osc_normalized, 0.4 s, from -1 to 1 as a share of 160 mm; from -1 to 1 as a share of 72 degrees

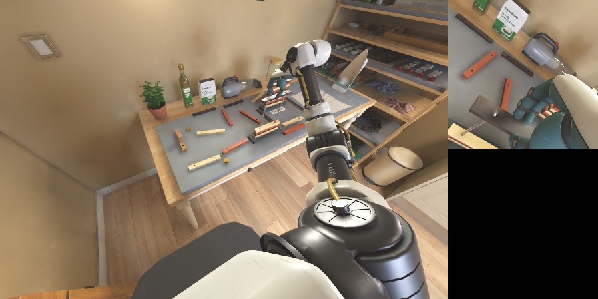R 522 -555 289, -3 1 -100, 100 1 -3, 17, tips 15 31 124, 24 62 125, 7 62 125, -10 43 56, -22 42 51. Base. Head -29 49. Camera 80 -43 666, 55 -31 -78, -48 -88 2

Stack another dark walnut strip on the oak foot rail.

[-0.003, 0.000, -0.131, 0.000, 0.000, 0.000, 0.96, 0.000, 0.000, 0.000, 0.000, 0.000, 0.000, 0.000, 0.000, 0.000, 0.000, 0.000, 0.000, 0.000, 0.000, 0.000, 0.000, 0.000, 0.000, 0.000, 0.000]
